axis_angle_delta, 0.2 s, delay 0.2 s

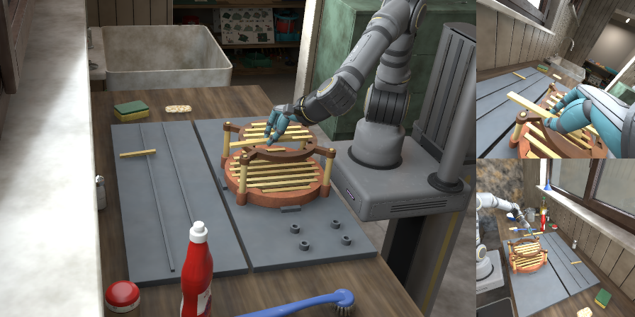R 415 112 193, 39 -9 -92, 4 -99 12, 2, tips 13 29 105, 13 49 106, 5 37 56. Base. Camera 793 1138 779, -25 -82 -51, -97 25 6

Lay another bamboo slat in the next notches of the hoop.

position: -7.0 -4.0 -1.4; rotation: -0.99 0.01 -0.15 4.6; gripper: 0.0; thumb: 0.1 0.7 -0.2; index: 0.1 -0.7 -0.2; middle: 0.0 0.0 0.0
base: 0.0 0.0 0.0
